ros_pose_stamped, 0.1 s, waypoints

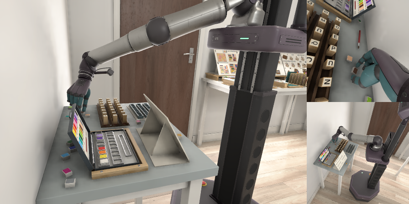R 609 -313 17, 7 -5 -100, 60 80 0, 16, tips 15 25 124, 15 68 125, 7 44 74, -10 40 66, -21 39 60. Base. Camera 774 505 300, -52 -81 -28, -85 53 5
pose: {position: {x: 0.6086, y: -0.3131, z: 0.0166}, orientation: {x: 0.316, y: 0.948, z: -0.014, w: 0.040}}
gripper: {position: 0.0158}
thumb: {thumb_x: 0.0151, thumb_y: 0.0253, thumb_z: 0.1240}
index: {index_x: 0.0149, index_y: 0.0685, index_z: 0.1254}
middle: {middle_x: 0.0065, middle_y: 0.0439, middle_z: 0.0742}
ring: {ring_x: -0.0104, ring_y: 0.0401, ring_z: 0.0662}
little: {little_x: -0.0212, little_y: 0.0389, little_z: 0.0599}
base: {forward: 0.0000, left: 0.0000, turn_left: 0.000}

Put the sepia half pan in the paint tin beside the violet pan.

pose: {position: {x: 0.6085, y: -0.3128, z: 0.0160}, orientation: {x: 0.318, y: 0.947, z: -0.016, w: 0.039}}
gripper: {position: 0.0102}
thumb: {thumb_x: 0.0152, thumb_y: 0.0293, thumb_z: 0.1240}
index: {index_x: 0.0148, index_y: 0.0635, index_z: 0.1254}
middle: {middle_x: 0.0060, middle_y: 0.0432, middle_z: 0.0730}
ring: {ring_x: -0.0105, ring_y: 0.0402, ring_z: 0.0662}
little: {little_x: -0.0208, little_y: 0.0388, little_z: 0.0600}
base: {forward: 0.0001, left: -0.0002, turn_left: 0.000}
